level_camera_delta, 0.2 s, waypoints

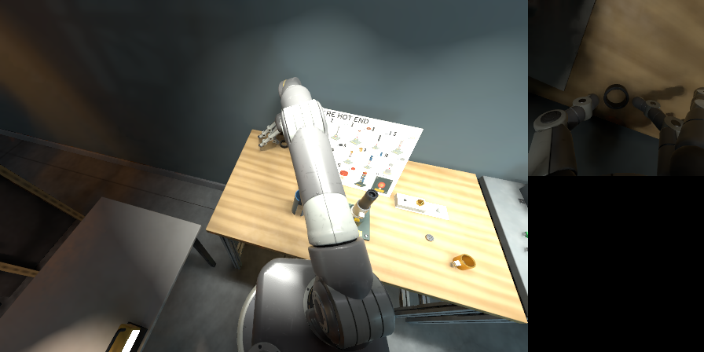R 106 772 766, 0 100 0, -99 0 -11, 57, tips 0 -41 175, 30 124 157, 0 39 178, -30 122 159. Base. Head 4 55. Camera 1606, 0 82 58, 100 0 0

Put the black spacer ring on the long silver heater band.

R500508500500500500501t500500500i500501500m500501500r500503497 B500500500
